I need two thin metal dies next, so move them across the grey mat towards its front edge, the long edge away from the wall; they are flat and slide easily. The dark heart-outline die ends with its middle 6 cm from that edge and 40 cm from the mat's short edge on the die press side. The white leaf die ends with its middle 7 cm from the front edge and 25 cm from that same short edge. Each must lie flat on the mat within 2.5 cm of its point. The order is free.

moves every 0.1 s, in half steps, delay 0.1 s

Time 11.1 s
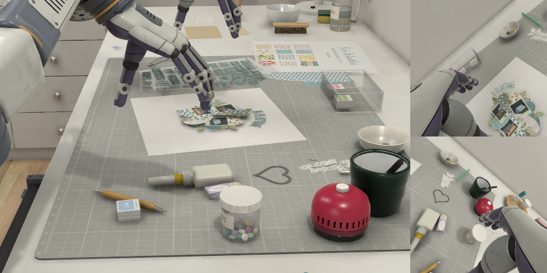C524 R486580458500600500600500502096t515488623i521606624m504606625r487607622l472604602e443556379 L502582556500600500400500498096t515512623i521394624m504394625r487393622l472396602e431575611

hold
Rt507504501i500503499m500501500
Rt537527501i501509496m500509499r500504499
Rt557557487i503525486m500522495r499513495l497504497
Rt549581466i505530479m500538483r497528485l494509493
Rt509585454i504527478m500534480r496530480l490516486
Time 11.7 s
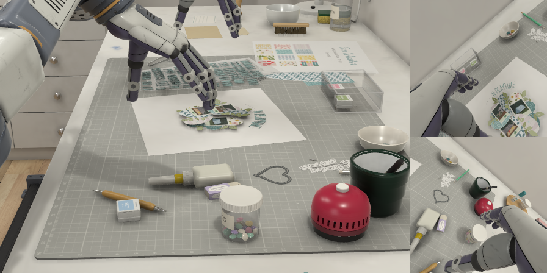C524 R486580458500600500600500502081t566528618i523622616m504624622r487616618l470606602e443556379 L502582556500600500400500498096t515512623i521394624m504394625r487393622l472396602e431575611

Rt484559465i503515485m501521484l491516485
Ri501505495m501508492r498509492l495507493
Rt489509496i499500500m500501499l498502497
Rt495494506i493477518m499479514r500489509l499499501
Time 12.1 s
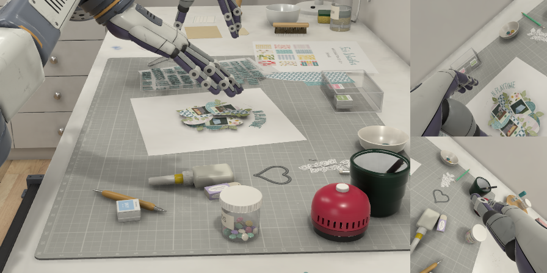C524 R486580458500600500600500502031t561600576i526639602m505652603r483643600l462619590e443556379 L502582556500600500400500498096t515512623i521394624m504394625r487393622l472396602e431575611

Rt492479512i491443526m499426519r502449521l502477512
Rt483465510i493422518m501400484r505410499l510438506
Rt471457499i497440504m503423455r506417459l515426476
Rt473464495m502468456r506455447l511451456
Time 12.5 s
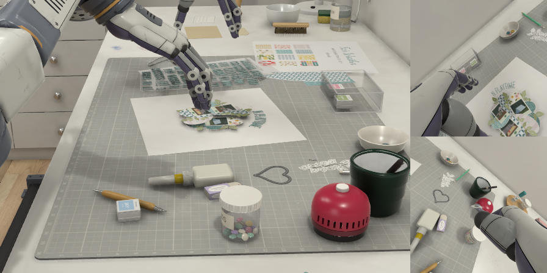C524 R486580458500600500600500502000t545575588i516569629m505558608r486565612l469570603e443556379 L502582556500600500400500498096t515512623i521394624m504394625r487393622l472396602e431575611

Rt482477496i500492498l508485466
Rt491490496l503499486
Ri500498500m500500498l501500496
R508502505i501496499
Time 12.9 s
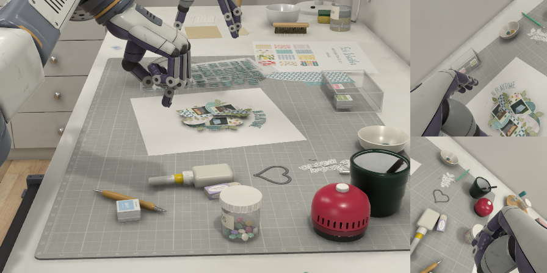C524 R486580458500600500600500502000t522545582i516553626m506543576r490541567l478538561e443556379 L502582556500600500400500498096t515512623i521394624m504394625r487393622l472396602e431575611

R518506514t499499499i501495499
R542514531
R564524548
R580536561
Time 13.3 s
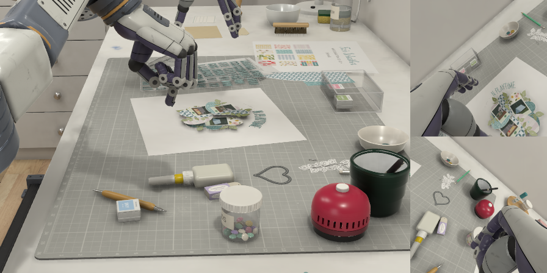C524 R491582462500600500600500502000t521544581i517548624m506544575r490541566l478538560e448557385 L502582556500600500400500498096t515512623i521394624m504394625r487393622l472396602e431575611

R585546566
R585556564
R581562561
R578570558
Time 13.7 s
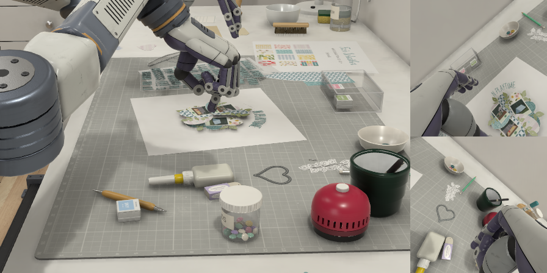C524 R507591474499600500600501502000t521544581i517548624m506544575r490541566l478538560e456561398 L502582556500600500400500498096t515512623i521394624m504394625r487393622l472396602e431575611

R575578555
R566584549
R560588545
R546576536
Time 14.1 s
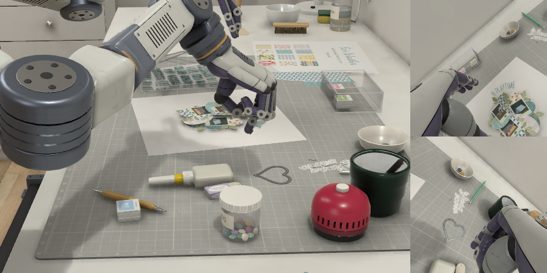C524 R521606484499600500600501502000t521544581i517548624m506544575r490541566l478538560e460567410 L502582556500600500400500498096t515512623i521394624m504394625r487393622l472396602e431575611

R531558524
R516532513
R508516503
hold
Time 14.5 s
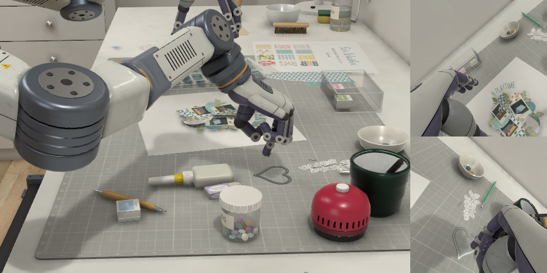C524 R527616489500600500600500502000t521544581i517548624m506544575r490541566l478538560e461570415 L502582556500600500400500498096t515512623i521394624m504394625r487393622l472396602e431575611

hold
hold
R507518508e499514513
R515534516
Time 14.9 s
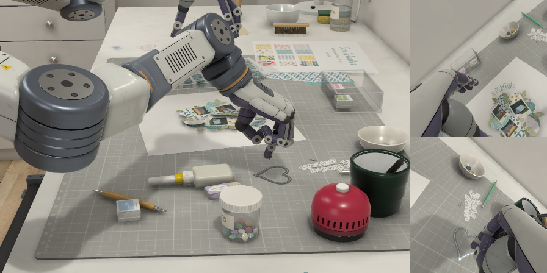C524 R528617489500600500600500502000t521544581i517548624m506544575r490541566l478538560e460571416 L502582556500600500400500498096t515512623i521394624m504394625r487393622l472396602e431575611

R516542519
R513536512
R505526507
R501516502
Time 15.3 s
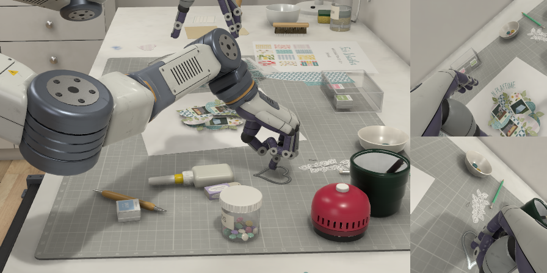C524 R530624492500600500600500502000t521544581i517547624m506544575r490541566l478538560e460574420 L502582556500600500400500498096t515512623i521394624m504394625r487393622l472396602e431575611

R491508510i500499500
R479508519
R456508536i500501500
R434508547
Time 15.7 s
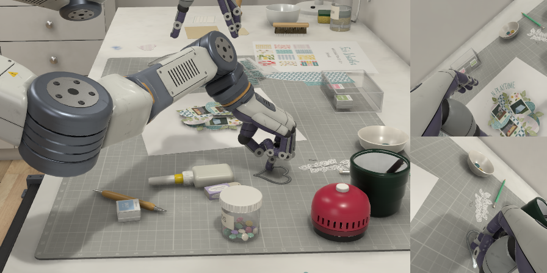C524 R527624495501600500600499502000t521544580i517546624m506544575r490541566l478538560e460574421 L502582556500600500400500498096t515512623i521394624m504394625r487393622l472396602e431575611

R410508550
R394506543e491526504
R384506521e485528489
R378506500i499503501e481528473
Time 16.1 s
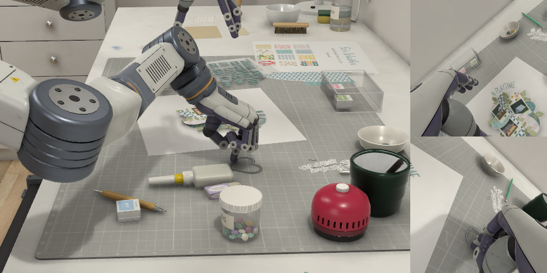C524 R508624503501600500600499502000t521544580i518546624m506544575r490541566l478538560e459578421 L502582556500600500400500498096t515512623i521394624m504394625r487393622l472396602e431575611

R379506480e479524461
R377506470i499503501e483508457
R378508468e497480458
R379508470e511456472
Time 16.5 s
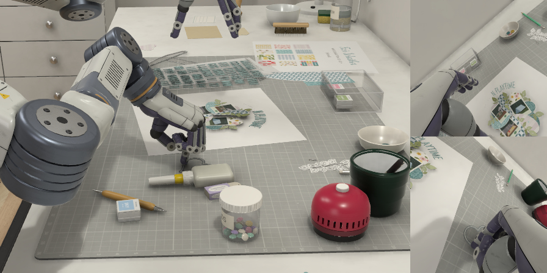C524 R486624498502600501600498502000t521544580i517550625m506544575r490541566l478538560e456579414 L502582556500600500400500498096t515512623i521394624m504394625r487393622l472396602e431575611

R382508483e521448494
R388508498e528446523
R404510522i500498499e533452558
R417510545i500497499e533462586
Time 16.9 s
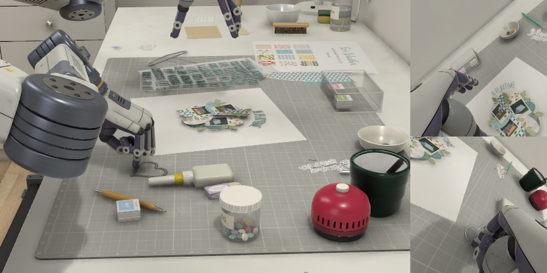C524 R466624498502600501600498502000t521544580i517550625m506544575r490541566l478538560e461569417 L502582556500600500400500498096t515512623i521394624m504394625r487393622l472396602e431575611

R436508574e525484608
R451508596e520480625
R467508614e508494632
R480508619e489530620
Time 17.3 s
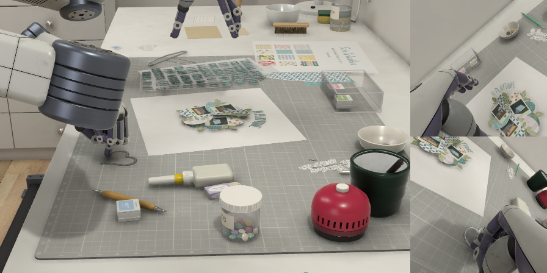C524 R456624514501600500600499502000t521544580i518546624m506544575r490541566l478538560e465565439 L502582556500600500400500498096t515512623i521394624m504394625r487393622l472396602e431575611

R490506613e471564597
R498506600e464570578
R502506572e473542558
R501506547e484520536
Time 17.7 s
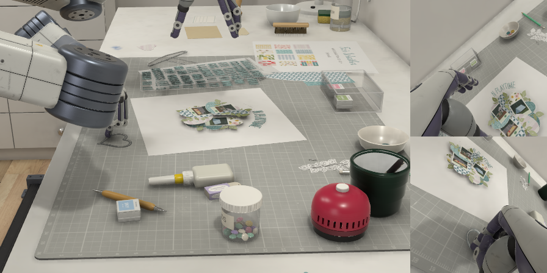C524 R455624533500600500600500502000t521544580i518545624m506544575r490541566l478538560e460575455 L502582556500600500400500498096t515512623i521394624m504394625r487393622l472396602e431575611

R500506523i499503501
R502506510i499504501
hold
hold
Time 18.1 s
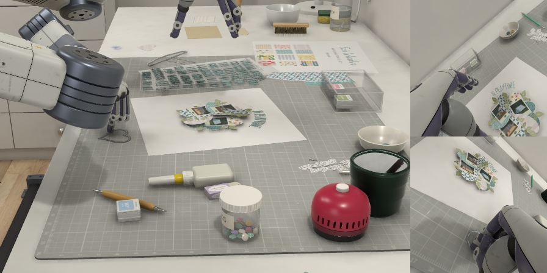C524 R455624536500600500600500502000t521543580i518544623m506544575r490541566l478538560e459576457 L502582556500600500400500498096t515512623i521394624m504394625r487393622l472396602e431575611

hold
R502490499
R509474496i499506502
R535454486i499504501
R560444472i500502501
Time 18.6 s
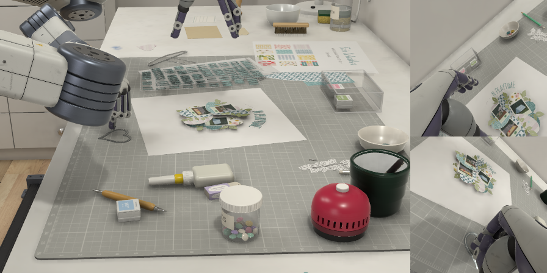C524 R458620535500600500600500502000t521544580i517547624m506544575r490541566l478538560e461573456 L502582557500600500400500498096t515512623i521394624m504394625r487393622l472396602e431575611

R586450460
R600464455e526446434
R610478451e522448429
R610486451
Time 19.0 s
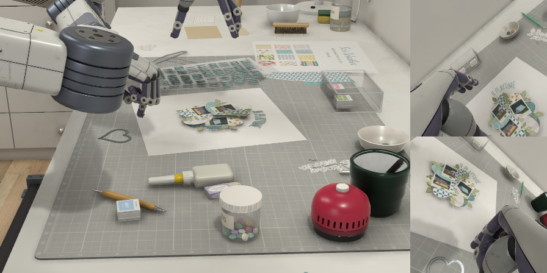C524 R476612527500600500600500502000t521544580i517548625m506544575r490541566l478538560e465563444 L502582556500600500400500498096t515512623i521394624m504394625r487393622l472396602e431575611

R609492449
R609494449
R610496451
R610498451
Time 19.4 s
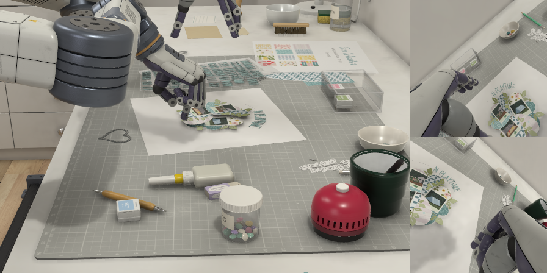C524 R494611519500600500600500502000t521544580i517548625m506544575r490541566l478538560e466560436 L502582556500600500400500498096t515512623i521394624m504394625r487393622l472396602e431575611

R608502452
R609504449
R610506451e497502482
R610506451e498502490
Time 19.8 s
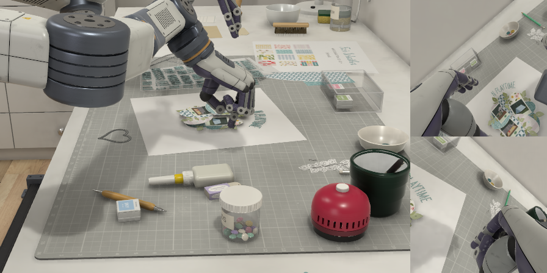C524 R518612508500600500600500502000t521544580i517548625m506544575r490541566l478538560e466557428 L502582556500600500400500498096t515512623i521394624m504394625r487393622l472396602e431575611

R608510452e500502500
R608512452500500496500e500504506
R604514453501500491500
R597516456501500487500
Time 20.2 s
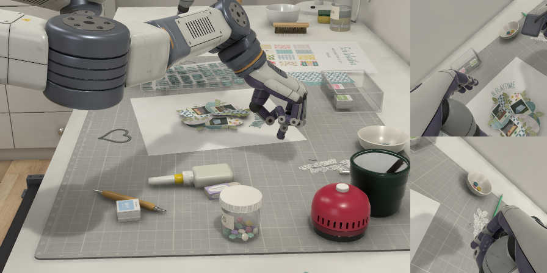C524 R539614499501600500600499502000t521544580i517548625m506544575r490541566l478538560e466558429 L502582556500600500400500498096t515512623i521394624m504394625r487393622l472396602e431575611

R573516467500500483500
R547514478500500483500
R522508491
hold
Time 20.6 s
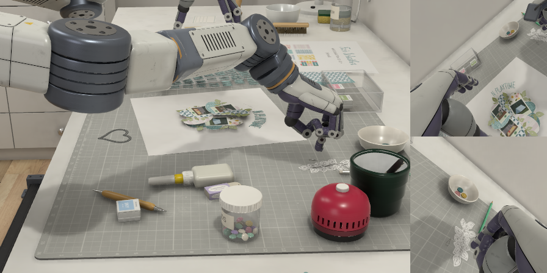C524 R550616494511599500599489502000t521544580i517548625m506544575r490541566l478538560e466559430 L502582556500600500400500498096t515512623i521394624m504394625r487393622l472396602e431575611

hold
R498502501
hold
hold
R507518508501500491500
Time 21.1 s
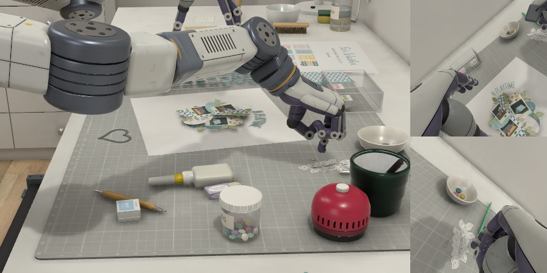C524 R550616494511599500599489502000t521544580i517548625m506544575r490541566l478538560e466560430 L502582556500600500400500498096t515512623i521394624m504394625r487393622l472396602e431575611

R513534516501500485500
R512544519500500483500
R510534513501500485500
R505526507500500489500
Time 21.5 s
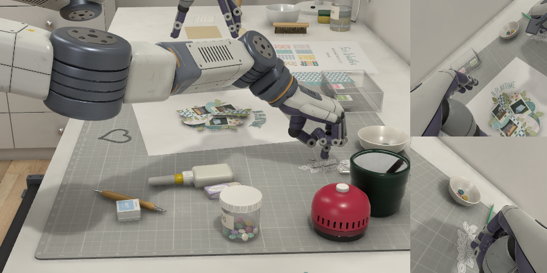C524 R553622496519598500598481502000t521544580i517548625m506544575r490541566l478538560e465564433 L502582556500600500400500498096t515512623i521394624m504394625r487393622l472396602e431575611

R501516502
R494510500501500502500
R486510497501500508500
R479510491499500513500i500499500
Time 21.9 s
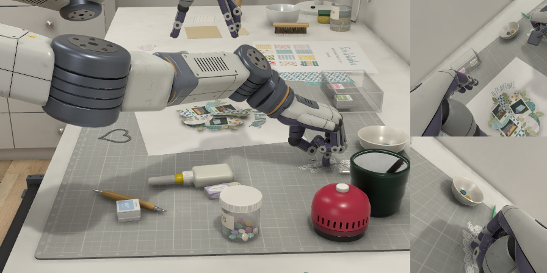C524 R553624497523597501597477502000t521544580i517549625m506544575r490541566l478538560e465565433 L502582556500600500400500498096t515512623i521394624m504394625r487393622l472396602e431575611

R473510485498500516500i500497499
R465510481498500518500
R459510482499500520500i500496499
R449510485499500520500
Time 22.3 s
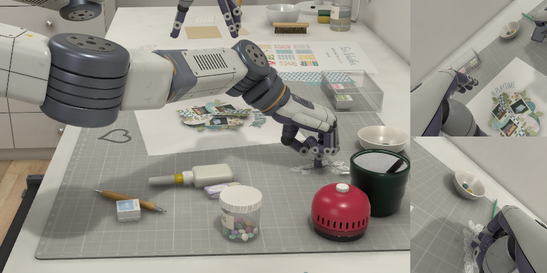C524 R547624495514599501599486502000t521544580i517550625m506544575r490541566l478538560e465564428 L502582556500600500400500498096t515512623i521394624m504394625r487393622l472396602e431575611

R438510490498500518500i500496499
R423512500498500518500
R410512511499500515500
R401510527
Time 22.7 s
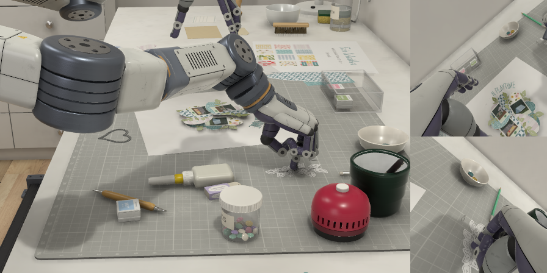C524 R537624493505600500600495502000t521544580i517547624m506544575r490541566l478538560e464563423 L502582556500600500400500498096t515512623i521394624m504394625r487393622l472396602e431575611

R396510540498500507500e496514495
R390510543i500499500e496518500
R387510535
R384510517i500501500
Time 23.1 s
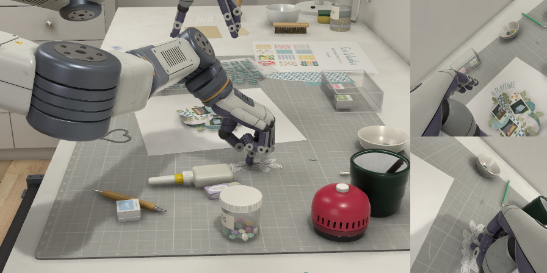C524 R516624500501600500600499502000t521544580i517546624m506544575r490541566l478538560e463565421 L502582556500600500400500498096t515512623i521394624m504394625r487393622l472396602e431575611

R382510501
R380510489i500499500
R381512482
R383512479
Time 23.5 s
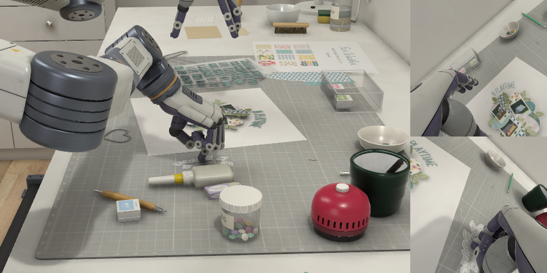C524 R494624501501600501600498502000t521544580i517547624m506544575r490541566l478538560e462567416 L502582556500600500400500498096t515512623i521394624m504394625r487393622l472396602e431575611

R383510475i499500500e486526480
R383510475i500501500e488524485
R385510474e499498498
R394510477i500501500e513470510
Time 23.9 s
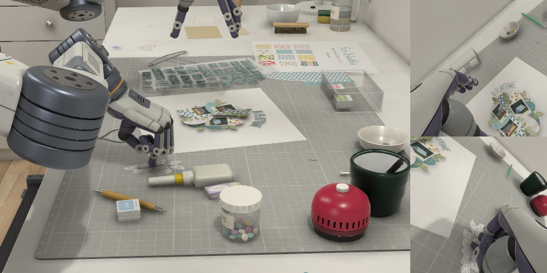C524 R473624497501600501600499502000t521544580i517546624m506544575r490541566l478538560e460569413 L502582556500600500400500498096t515512623i521394624m504394625r487393622l472396602e431575611

R408510480e519458521
R434508485i499502501e514470520
R457508489e508484516
R476510492i499502501e504496509
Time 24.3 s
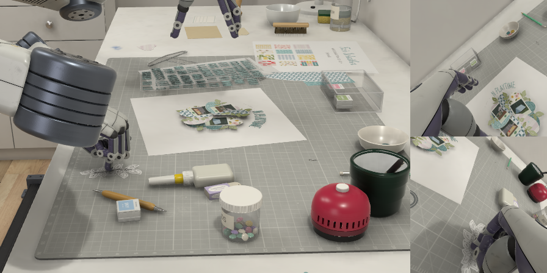C524 R458624494501600501600499502000t521544580i517547624m506544575r490541566l478538560e463563417 L502582556500600500400500498096t515512623i521394624m504394625r487393622l472396602e431575611

Re501500504
hold
Ri499503501
Ri499503501
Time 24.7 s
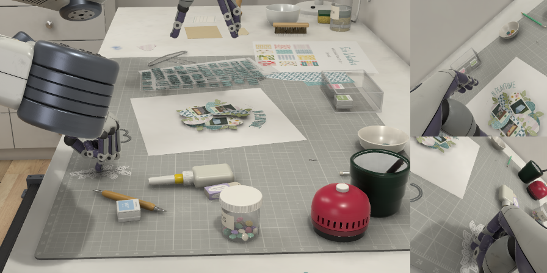C524 R456624493501600501600499502000t521544580i518545624m506544575r490541566l478538560e463562417 L502582556500600500400500498096t515512623i521394624m504394625r487393622l472396602e431575611

Ri499504501
Ri499505502
R499502498i499504501e503490503
R499488496i499503501e509466507
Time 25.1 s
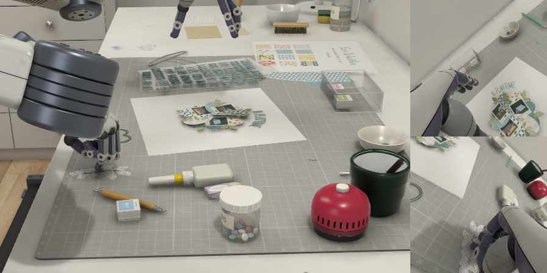C524 R456624493501600501600499502000t521544580i518546624m506544575r490541566l478538560e463562417 L502582556500600500400500498096t515512623i521394624m504394625r487393622l472396602e431575611

R503460492e511444500
R512424487e506432483
R522404474i500499500e496426461
R535402458
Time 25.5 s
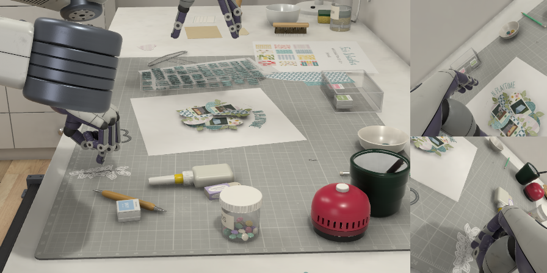C524 R457615492500600500600500502000t521544580i517549625m506544575r490541566l478538560e464550414 L502582557500600500400500498096t515512623i521394624m504394625r487393622l472396602e431575611

R547416445
R559430436
R553452439
R541472452
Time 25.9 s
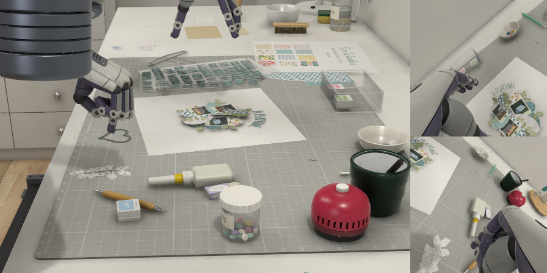C524 R466599481500600500600500502000t521544580i517548624m506544575r490541566l478538560e458539397 L502582556500600500400500498096t515512623i521394624m504394625r487393622l472396602e431575611

R525488471
hold
hold
hold
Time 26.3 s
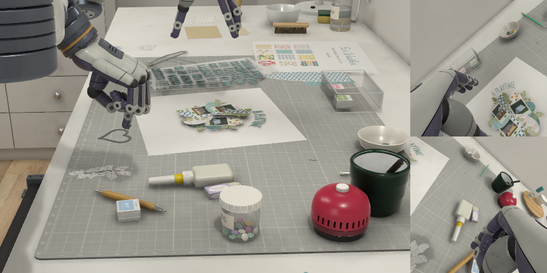C524 R471596476500600500600500502000t521544580i517548624m506544575r490541566l478538560e455538392 L502582556500600500400500498096t515512623i521394624m504394625r487393622l472396602e431575611

R500500500
Ri500501500
Rt500500508i499509503m500500504
Rt498492529i499524505m499505522r499498513l500499505
Rt496468542i499545503m498528543r498508537l500501526
Rt495450532i503544499m498551542r497544553l497525545
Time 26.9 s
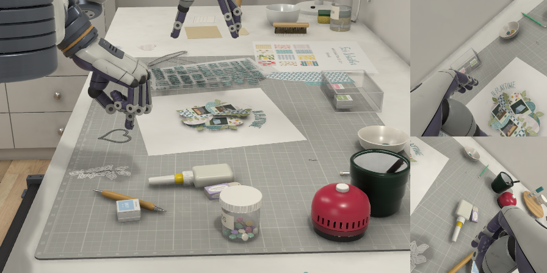C524 R471596476500600500600500502000t520541601i516563628m505545591r490538575l478537564e455538393 L502582556500600500400500498096t515512623i521394624m504394625r487393622l472396602e431575611

Rt497456514i502532496m499550525r498561539l491558537
Rt498473500i504517496m500533507r499550515l495558515
Rm500517500l498539496
Rr500512498l501515494
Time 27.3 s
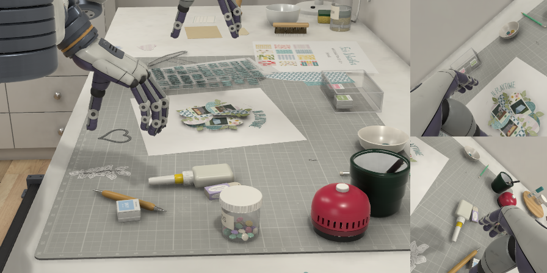C524 R471596476500600500600500502096t515490624i520604625m504601626r487598623l471594607e455538393 L502582556500600500400500498096t515512623i521394624m504394625r487393622l472396602e431575611

Rl501507497
hold
hold
hold
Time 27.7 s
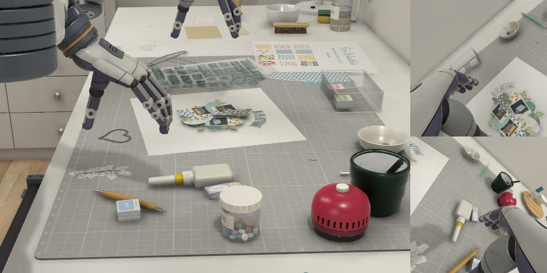C524 R471596476500600500600500502096t515488623i521606624m504606625r487607622l472603603e455538393 L502582556500600500400500498096t515512623i521394624m504394625r487393622l472396602e431575611

hold
hold
hold
hold
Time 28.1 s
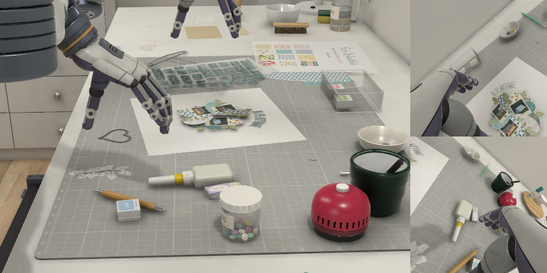C524 R471596476500600500600500502096t515488623i521606624m504606625r487607622l473603603e455538393 L502582556500600500400500498096t515512623i521394624m504394625r487393622l472396602e431575611

hold
hold
hold
